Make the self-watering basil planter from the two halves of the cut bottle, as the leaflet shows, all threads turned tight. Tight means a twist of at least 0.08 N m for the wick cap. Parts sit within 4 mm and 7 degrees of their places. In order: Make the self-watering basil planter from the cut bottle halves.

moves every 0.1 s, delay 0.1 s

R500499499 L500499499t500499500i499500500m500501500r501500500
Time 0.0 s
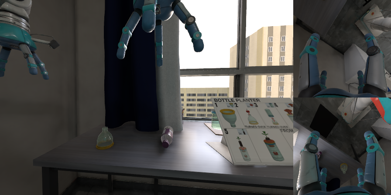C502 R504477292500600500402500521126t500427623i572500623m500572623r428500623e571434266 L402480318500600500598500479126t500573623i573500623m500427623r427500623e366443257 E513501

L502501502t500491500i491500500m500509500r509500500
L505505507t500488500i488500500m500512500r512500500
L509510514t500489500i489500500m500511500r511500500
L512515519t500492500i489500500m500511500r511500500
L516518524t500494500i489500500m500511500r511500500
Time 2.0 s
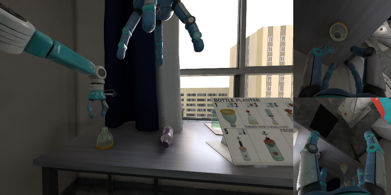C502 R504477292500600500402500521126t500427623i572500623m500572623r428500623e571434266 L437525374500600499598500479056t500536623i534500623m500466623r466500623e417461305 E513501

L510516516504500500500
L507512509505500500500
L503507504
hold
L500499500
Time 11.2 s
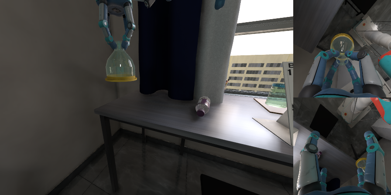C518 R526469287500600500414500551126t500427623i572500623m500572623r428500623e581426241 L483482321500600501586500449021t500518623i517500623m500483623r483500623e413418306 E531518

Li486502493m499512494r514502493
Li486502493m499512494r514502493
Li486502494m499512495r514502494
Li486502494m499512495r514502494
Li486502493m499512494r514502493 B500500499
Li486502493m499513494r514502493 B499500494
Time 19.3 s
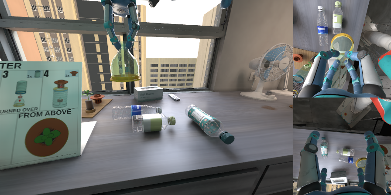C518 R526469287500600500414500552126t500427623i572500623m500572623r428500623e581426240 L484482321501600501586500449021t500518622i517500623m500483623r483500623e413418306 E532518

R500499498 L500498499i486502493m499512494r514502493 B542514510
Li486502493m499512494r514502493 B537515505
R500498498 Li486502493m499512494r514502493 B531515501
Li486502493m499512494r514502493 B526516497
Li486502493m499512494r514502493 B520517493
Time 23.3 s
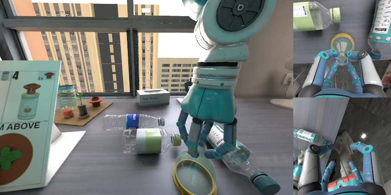C518 R578497257500600500464500407057t500465623i535500623m500535623r465500623e628455206 L527535286500600500572501570021t500518622i517500623m500483623r483500623e486422293 E532518

Li487502494m498513494r514502493
Li487502494m498513494r514502493
Li487502494m498513494r514502493
Li487502494m498513494r514502493
R499498499 Li486502494m498513494r514502493
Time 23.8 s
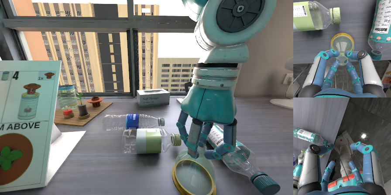C518 R578497257500600500464500407057t500465623i535500623m500535623r465500623e628455206 L527535286500600500572500569021t500518622i517500623m500483623r483500623e486422292 E532518

R499497499 Li486502494m498513494r514502493
Li486502494m498513494r514502493
Li486502493m498513494r514502493
Li486502493m498513494r514502493
Lt500494498i490502496m499509496r510502496
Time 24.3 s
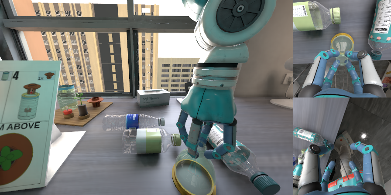C518 R578496257500600500464500407057t500465623i535500623m500535623r465500623e628455206 L527535286500600500572500569021t500518622i517500623m500483623r483500623e486422292 E532518

L500498500t500498499i497500499m500503499r503500499
Lt500501500i501500500m500499500r499500500
L499498499t500502500i502500500m500498500r498500500
L499498499t500503500i503500500m500497500r497500500
L500497499t500504500i505500500m500495500r495500500
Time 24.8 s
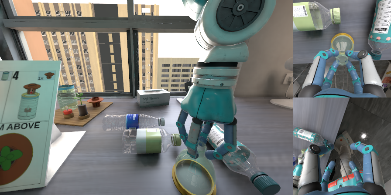C518 R578496257500600500464500407057t500465623i535500623m500535623r465500623e628455206 L527535286500600500572500569025t500520623i519500624m500481624r480500624e486422293 E532518

L500494499t500513500i514500500m500486500r487500500
L500487500501499500500t500513500i515500499m500485499r486500499
L498479501501497500500t500511500
L492471507500494500500i506500500m500493500
L484469516500492500500r497500500
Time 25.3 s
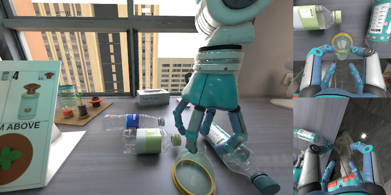C518 R578496257500600500464500407057t500465623i535500623m500535623r465500623e628455206 L527528287500600500570500572054t500534623i534500623m500467623r467500623e483419292 E532518

L474475529500488500500i501500500
L465483538500485500500
L461489542500485500500e457495522
L460493543500485500500e450505531
L460495544500485500500e443515535
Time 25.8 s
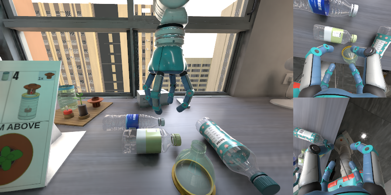C518 R578496257500600500464500407057t500465623i535500623m500535623r465500623e628455206 L510518306500600500550500587057t500535623i535500623m500465623r465500623e463411299 E532518

L460495544500485500500e439521532
L460494544500485501500e438526527
L461494543501485501500e440530521
L460494543501484500500e442532515
L457494541501484500500e445532508
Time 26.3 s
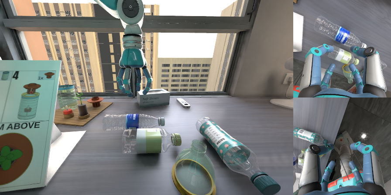C518 R578496257500600500464500407057t500465623i535500623m500535623r465500623e628455206 L487516330500600500522500597057t500535623i535500623m500465623r465500623e430423315 E532518

L453495538501483500500e452526500
L451496534500483500500e458518493
L449496529500483500500e460516489
L446496524501482501500
L443496518501481501500
